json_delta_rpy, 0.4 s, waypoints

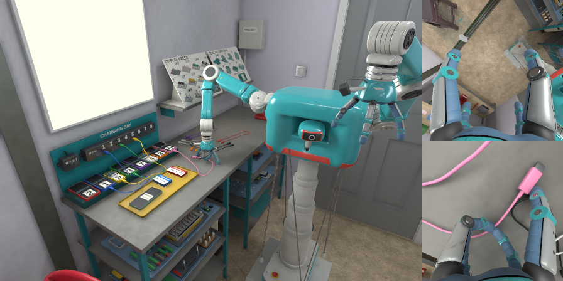R 174 -520 10, 0 0 -100, -100 5 0, 0, tips 0 -5 112, 80 0 120, 0 6 112, -81 0 120. L 538 218 488, 0 -1 -100, 0 -100 1, 126, tips 0 73 123, 73 0 123, 0 -73 123, -73 0 123. Base. Camera 1248 224 741, -75 -50 -42, -55 84 -2

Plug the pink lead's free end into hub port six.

{"right": {"position": {"x": 16.3, "y": 30.4, "z": -0.4}, "rotation": {"roll": 0.0, "pitch": 0.1, "yaw": -4.9}, "thumb": {"thumb_x": 0.0, "thumb_y": 9.4, "thumb_z": -7.4}, "index": {"index_x": -3.9, "index_y": 0.0, "index_z": 2.0}, "middle": {"middle_x": 0.0, "middle_y": -15.0, "middle_z": -12.1}, "ring": {"ring_x": 3.3, "ring_y": 0.0, "ring_z": 1.5}}, "left": {"position": {"x": 0.3, "y": -0.2, "z": -0.2}, "middle": {"middle_x": 0.0, "middle_y": -0.1, "middle_z": 0.0}}, "base": {"forward": -0.1, "left": 0.0, "turn_left": 0.0}}
